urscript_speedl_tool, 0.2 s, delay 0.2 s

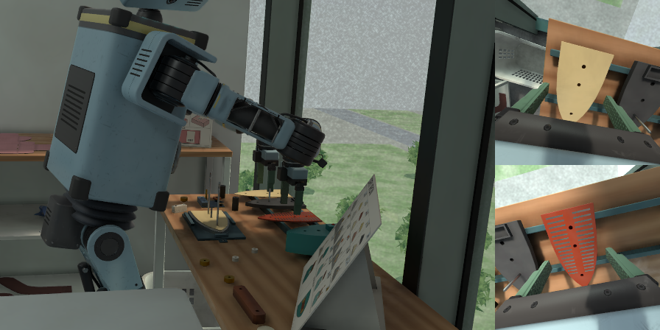R 162 534 1913, 0 100 0, 29 0 -96, 102. L 93 540 2177, 1 100 0, 28 -1 -96, 103. Base. Camera 1394, 1 21 98, 100 -6 0

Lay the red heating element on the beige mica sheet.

speedl(in_tool([-0.001, 0.002, 0.001, -0.03, 0.02, 0.01]), a=5) # right
rq_move(19) # right
speedl(in_tool([0.000, 0.000, 0.000, 0.00, 0.00, 0.00]), a=5) # left
rq_move(16) # left
set_base([0.000, 0.000, 0.00])
